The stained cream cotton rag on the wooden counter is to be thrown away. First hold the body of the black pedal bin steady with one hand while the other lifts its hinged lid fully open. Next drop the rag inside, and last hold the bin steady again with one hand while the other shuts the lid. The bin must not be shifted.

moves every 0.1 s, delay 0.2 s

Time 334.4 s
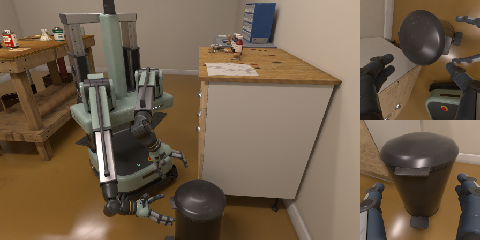C528 R479707423588536530532500405126t500425646i512574647m488574647e418674425 L489657431549587511415550482093t500556646i512446647m488446647e457605450

R500530500e500532500 L500530500e500531501
R500531500e500532499 L500531500e500532501
R500531500e500532500 L500531500e500532501
R500530500e500531500 L500530501e500531501
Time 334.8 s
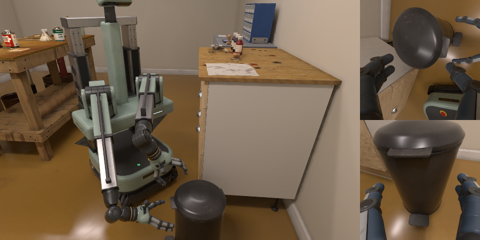C528 R479717424588536530532500405126t500425646i512574647m488574647e418684425 L489666431549587511415550482093t500556646i512446647m488446647e457614449

R500529500e500531500 L500529501e500530501
R500529500e500530500 L500529501e500530501
R501529500e500530500 L500529500e501530500
R501526500e500527500 L500526500e501528500
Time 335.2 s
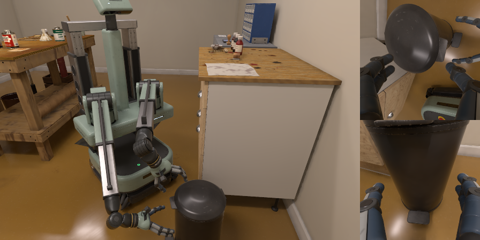C528 R479727424588536530532500405126t500425646i512574647m488574647e418694425 L489676431549587511415550482093t500556646i512446647m488446647e457624450

R500522500e500523500 L500522500e501524500
R500516500e500518501 L500516500e500518501
Re500511501 Le500511501
hold
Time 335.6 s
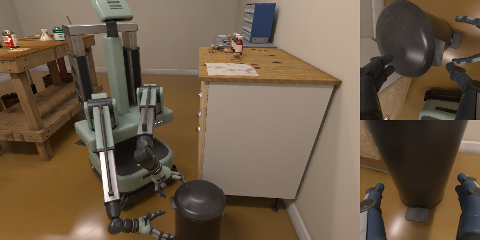C528 R480735423588536530532500405126t500425646i512574647m488574647e418701425 L489685431549587511415550482093t500556646i512446647m488446647e457632450

R500501501
hold
hold
hold
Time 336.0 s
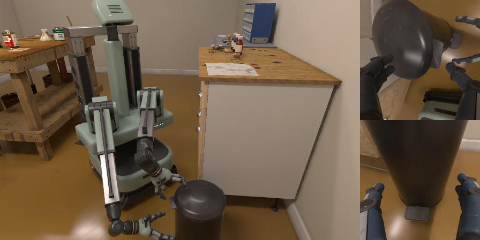C528 R480737424588536530532500405126t500425646i512574647m488574647e418702425 L489686431549587511415550482093t500556646i512446647m488446647e457633450

hold
Rt500497499i500503499m500503499
Rt500489493i500511494m500511494
Rt500480487i500521488m500521488
Rt500477482i500524484m500524484
Rt500483485i500519486m500519486
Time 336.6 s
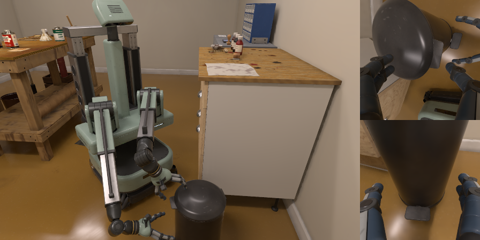C528 R480737424588536530532500405126t500419642i512579644m488579644e418703426 L489686431549587511415550482093t500556646i512446647m488446647e457633449

hold
Rt500496496i500505496m500505496
hold
L501500500
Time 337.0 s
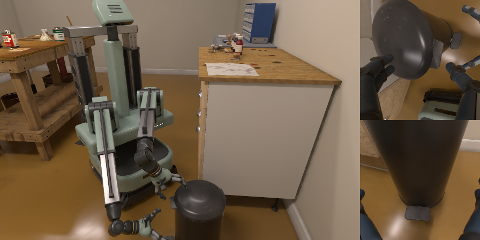C528 R480737424588536530532500405126t500399626i512601630m488601630e418703426 L489686431549587511415550482093t500556646i512446647m488446647e457633449

R509507503 L500510500500500498500
R520518506 L499524500501500495500
R531529510 L500535500501500493500
R535533511 L502538500502500491500
R533531511 L509531501502500491500
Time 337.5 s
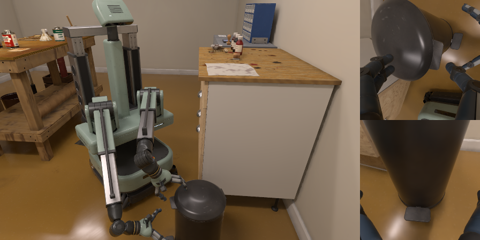C528 R483740425588536530532500405126t500399626i512602629m488602629e422707426 L489690431551585511417553482093t500556646i512446647m488446647e455639449

R528527510 L515521503502500492500
R522521508500500500500 L518510504501500494500
R518516506 L518504504501500496500
R512511504 L513500503500500497500
